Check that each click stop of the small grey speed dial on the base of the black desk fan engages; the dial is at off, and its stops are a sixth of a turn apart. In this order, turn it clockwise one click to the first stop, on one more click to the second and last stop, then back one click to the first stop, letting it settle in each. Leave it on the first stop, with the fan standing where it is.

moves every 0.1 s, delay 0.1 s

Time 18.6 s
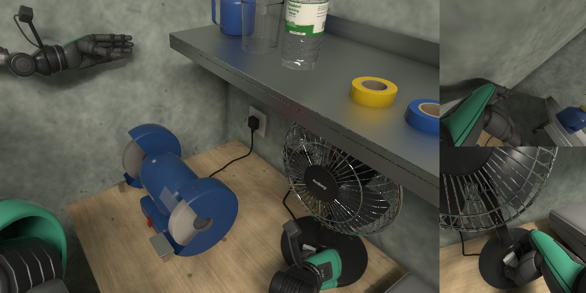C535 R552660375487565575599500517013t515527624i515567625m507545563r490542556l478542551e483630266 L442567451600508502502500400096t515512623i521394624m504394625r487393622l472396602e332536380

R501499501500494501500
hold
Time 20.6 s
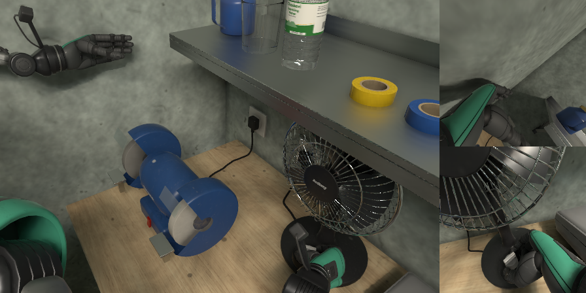C535 R552660376481564574597500524023t514521624i515573625m507544565r490543557l478542552e488622265 L442567451600508502502499400096t515512623i521394624m504394625r487393622l472396602e332536380

Rt501498500m500500506r500499507l501498505
Ri500501500m500500504r500499505l500499504
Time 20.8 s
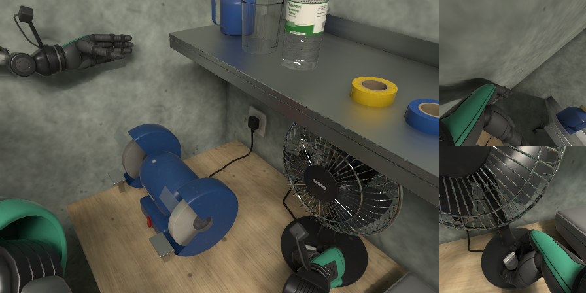C535 R552660376481564574597500524026t514519624i515575625m507543570r490541560l478540555e488622265 L442567451600508502502499400096t515512623i521394624m504394625r487393622l472396602e332536380

Rm500501503
hold
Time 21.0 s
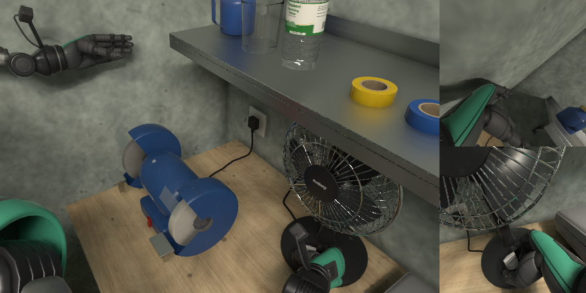C535 R552660376481564574597500524026t515518624i515575625m507543573r490540564l479539558e488622265 L442567451600508502502499400096t515512623i521394624m504394625r487393622l472396602e332536380

Rr500500501l501500501
hold
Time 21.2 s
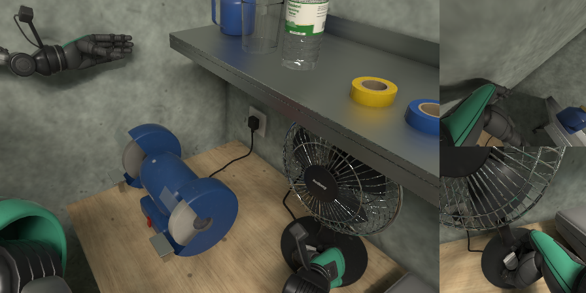C535 R552660376481564574597500524027t515518624i515576625m507544574r490540565l478539559e488622265 L442567451600508502502499400096t515512623i521394624m504394625r487393622l472396602e332536380

hold
R501499494
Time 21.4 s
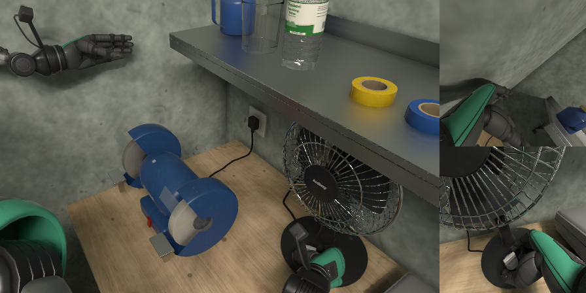C535 R552660376481564574597500524027t515518624i515576625m507544574r490540566l479539559e488622265 L442567451600508502502499400096t515512623i521394624m504394625r487393622l472396602e332536380

R501498488
R500497480
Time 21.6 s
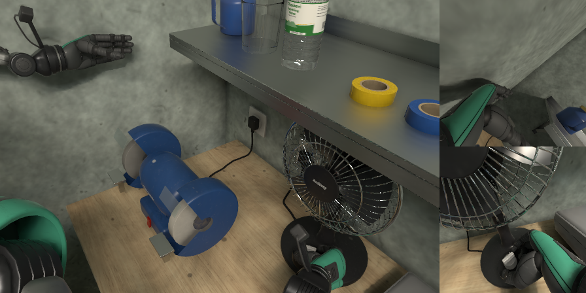C535 R553660374481564574597500524027t515518624i515576625m507544574r490540566l479539559e488622264 L442567451600508502502499400096t515512623i521394624m504394625r487393622l472396602e332536380

R497496474
R491492469e475507482
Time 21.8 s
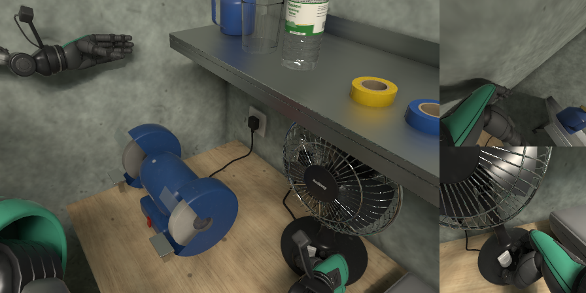C535 R552659369481564574597500524027t515518624i515576625m507544574r490540566l479539559e486621262 L442567451600508502502499400096t515512623i521394624m504394625r487393622l472396602e332536380

R484489468e466516483
R478486470e462515483
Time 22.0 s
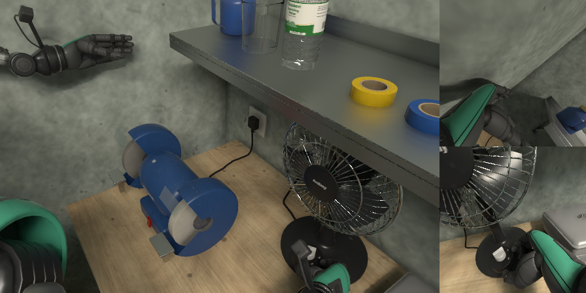C535 R550658363482564574597500524027t515518624i515576625m507544574r490540566l479539559e482622258 L442567451600508502502499400096t515512623i521394624m504394625r487393622l472396602e332536380

R475484473e462513486
R473482475e461516491
